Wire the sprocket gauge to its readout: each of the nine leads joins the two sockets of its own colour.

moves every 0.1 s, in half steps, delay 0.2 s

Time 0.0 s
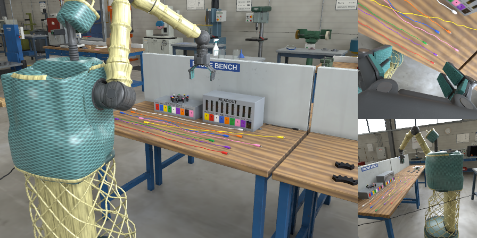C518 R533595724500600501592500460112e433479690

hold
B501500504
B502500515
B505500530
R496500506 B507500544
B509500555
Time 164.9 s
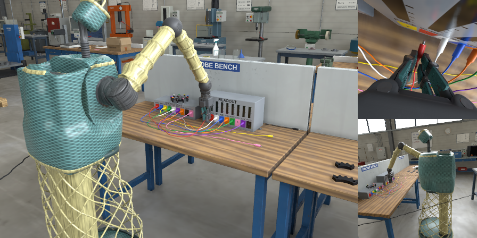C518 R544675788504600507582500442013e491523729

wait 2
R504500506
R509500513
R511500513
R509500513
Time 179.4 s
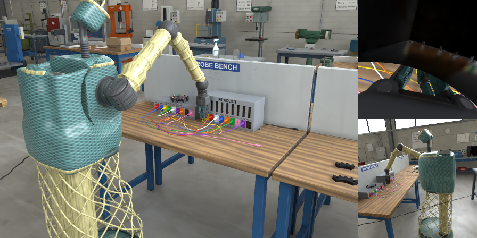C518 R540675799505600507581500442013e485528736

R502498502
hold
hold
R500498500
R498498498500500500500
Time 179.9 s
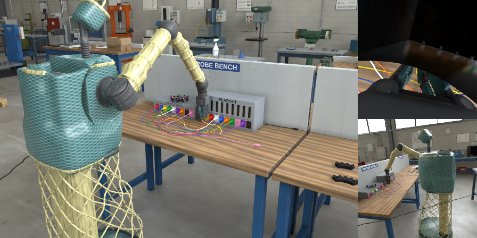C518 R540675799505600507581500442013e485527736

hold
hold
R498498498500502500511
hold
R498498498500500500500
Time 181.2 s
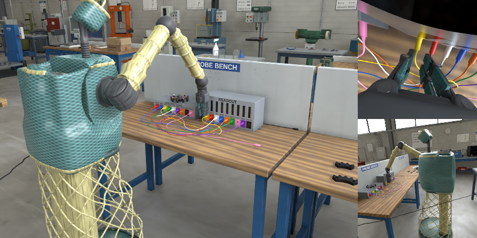C518 R540667794506600507577500437024e482520732

R555486415498540500500e507484482
R558490417498540500500e515490481
R563494415500538500500e523496481
R565498413500538500500e525500483
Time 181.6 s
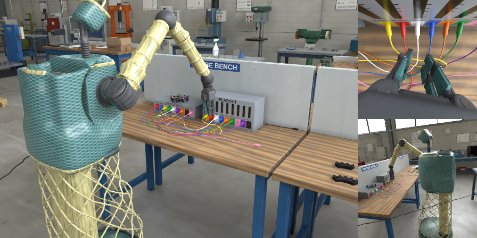C518 R550661776507600505557500418040e483513725

R565500415498538500500e529502483
R564500417498538500500e531504484
R565500415498538498500
R565500415500540498500
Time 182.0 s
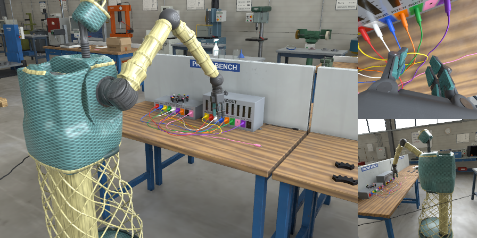C518 R564660757508600503531500405056e489512721

R565498415500540498500
R565498415498538500500
R565500415498538500500
R564500417500538498500
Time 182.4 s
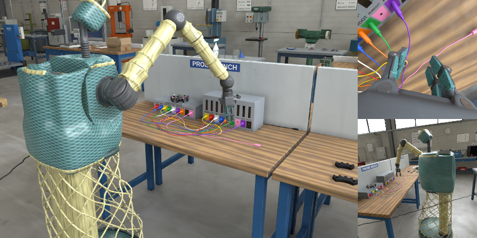C518 R578660739509600500502500400056e496513716

R563500415500538498500
R563502415498538500500
R562508419498538500500
R560516421498538498500
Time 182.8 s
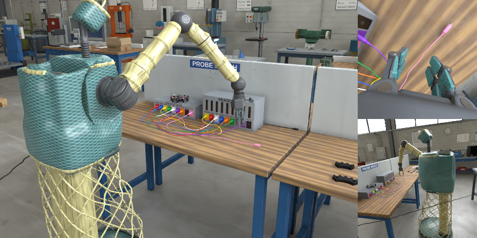C518 R590660723509600498477500403056e505516712

R552534429500536498500e544544492
R539550442500530498500
R522552467500516498500
R507540488
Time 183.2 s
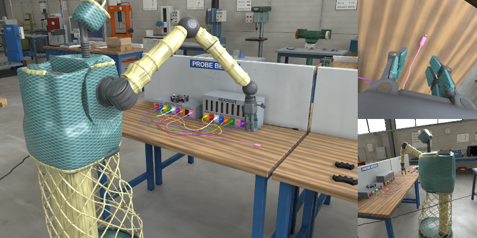C518 R605664704507600495448500415056e515524709

R498520500498500500500
R496504502
hold
hold
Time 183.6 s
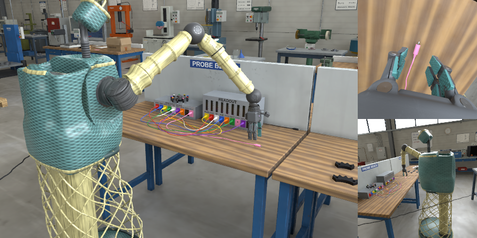C518 R608673700507600494442499419056e520530709

hold
hold
hold
hold
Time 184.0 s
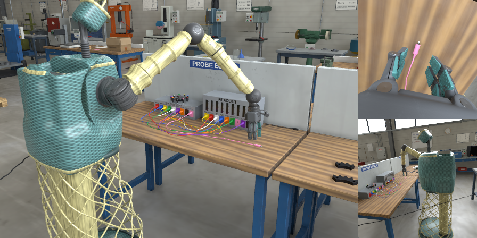C518 R608673700507600494442499419056e520531709

R500520508502502498468
R499544514502504498500
R499554512502504500500
R500550508
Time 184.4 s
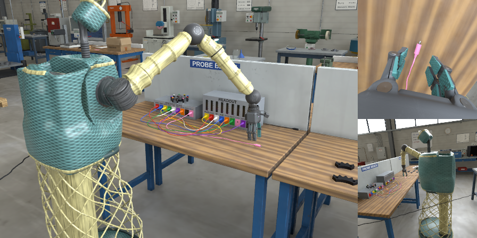C518 R608676701508600495441500419053e520531709

R498536502
R498522500
hold
hold
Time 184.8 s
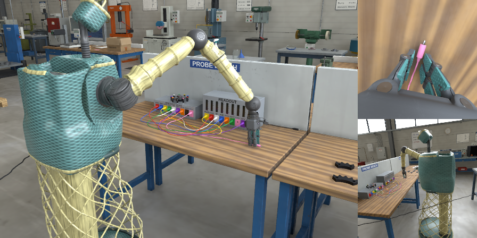C518 R608685703507600495440500420024e524538710

R500504502500500500490
R498504502500500500490
R498504500500500500490
R500504500498500498493
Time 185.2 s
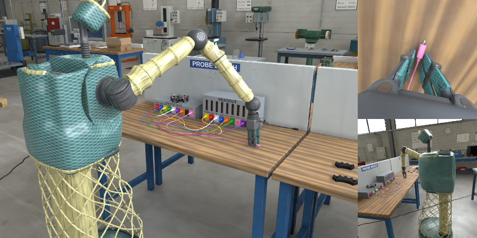C518 R608686703507600496440501420016e525538710

R500504500498500498493
R500504500500500500493
hold
hold
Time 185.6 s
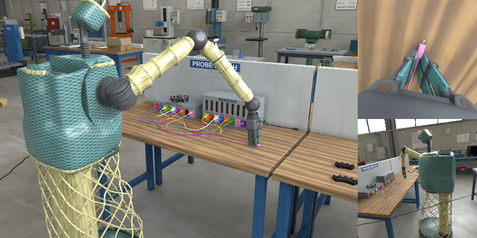C518 R608686703507600495440501420013e524539710

hold
hold
R498480502500498500500
R496456506500494500500
R493438516500482500500
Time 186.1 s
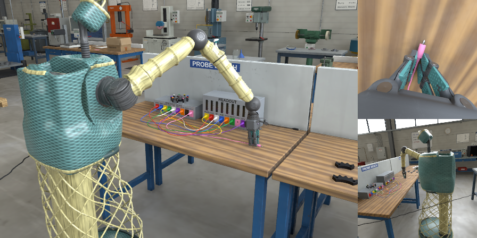C518 R608686703507600496440501420013e525539710

R487438525498468500500
R486442531500462500500
R486448533500462500500
R486456535500462500500
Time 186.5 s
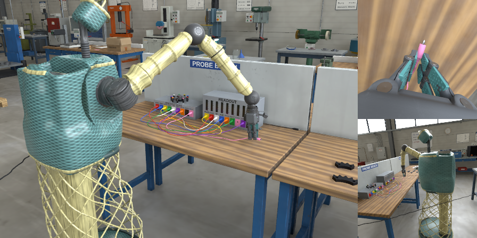C518 R607675706508600496451501413013e520530708

R484462541500460502500e480470495
R482470545500460502500
R480476547500462500500
R479484549500462500500
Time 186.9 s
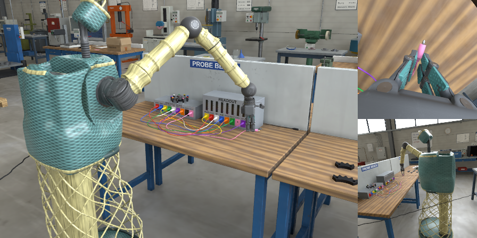C518 R604666712509600498475501403013e516522706

R479486551500462500500
R477492555500462502500
R477494557502462502500
R477496557502462500500
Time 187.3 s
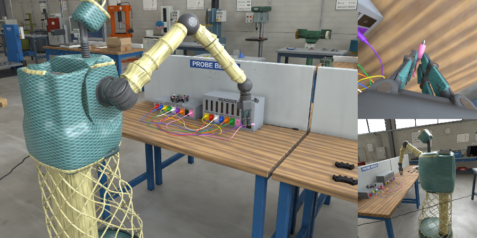C518 R599661724509600501507500400013e513518705

R477498557500462500500
R475500559500460500500
R475502559500460500500
R477504557502462500500
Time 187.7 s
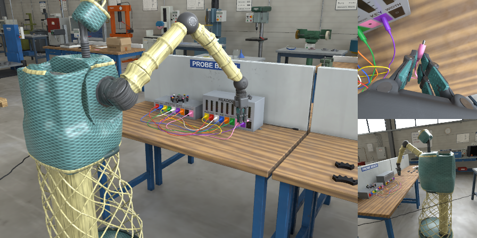C518 R594661736508600503535500406013e512517705

R477508555502462500500
R477514553500462500500
R479522551500462500500
R482536547500464500500
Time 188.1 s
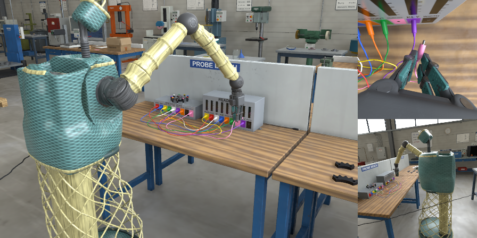C518 R589662748506600505561500421013e512518706

R484548537500470500500
R491548524502482500500
R496540508
R498522500
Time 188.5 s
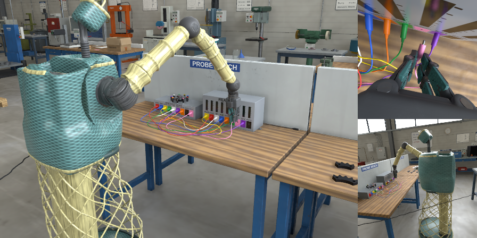C518 R585668757505600506578500437013e515524708

R498508498500500500500
R498498500
hold
hold
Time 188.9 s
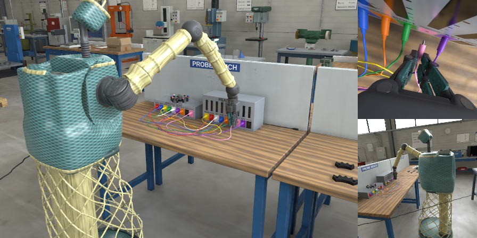C518 R585675759505600507581500442013e518527709

hold
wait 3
R506500508498500500500
R511500517
R513500519
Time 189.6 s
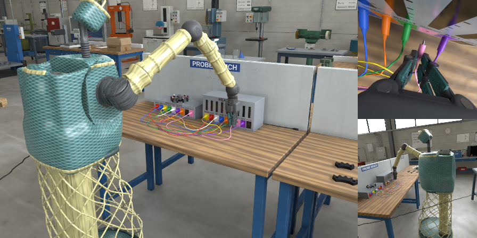C518 R585675759505600507581500442013e518527709

R509500515
R505498510
R504498506
R504498504
